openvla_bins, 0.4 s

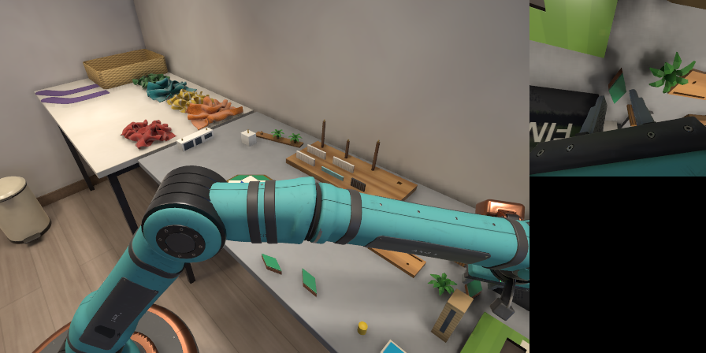R 469 228 668, 17 50 85, -95 -16 28, 39. Base. Camera 637, -5 -80 -59

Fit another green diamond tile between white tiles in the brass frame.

128 132 132 128 128 128 91 128 128 128
